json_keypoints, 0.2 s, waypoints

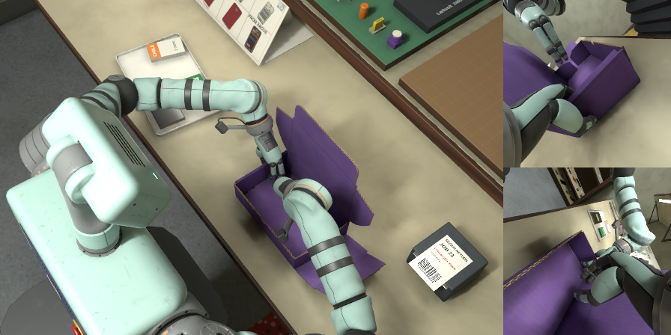R 425 11 100, 31 -4 -95, 2 100 -3, 20, tips 12 23 104, 18 56 105, 3 56 106. L 462 136 23, 0 -5 -100, -1 100 -5, 3, tips 14 -34 102, 19 -50 104, 4 -50 104. Base. Camera -35 -471 1312, 31 42 -85, 81 -59 0
{"right": {"points": [387.8, 15.1, 214.1, 424.9, -9.6, 100.8, 425.8, 30.7, 99.5], "thumb": [12.4, 23.0, 104.1], "index": [17.9, 55.7, 105.1], "middle": [3.4, 56.1, 105.5]}, "left": {"points": [461.3, 141.9, 143.0, 461.4, 147.5, 22.5, 461.7, 124.1, 23.7], "thumb": [13.5, -34.0, 101.9], "index": [18.9, -49.5, 104.4], "middle": [4.4, -50.5, 103.9]}, "base": [0.0, 0.0, 0.000]}

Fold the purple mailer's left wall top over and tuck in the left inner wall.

{"right": {"points": [393.9, 77.7, 220.7, 410.7, 51.1, 103.2, 411.3, 91.6, 101.1], "thumb": [12.4, 22.8, 104.1], "index": [17.9, 55.8, 105.1], "middle": [3.4, 56.2, 105.5]}, "left": {"points": [460.5, 142.3, 142.9, 460.6, 146.2, 22.5, 460.8, 126.0, 23.6], "thumb": [14.6, -54.0, 91.9], "index": [16.9, -33.5, 96.7], "middle": [4.3, -42.4, 99.9]}}
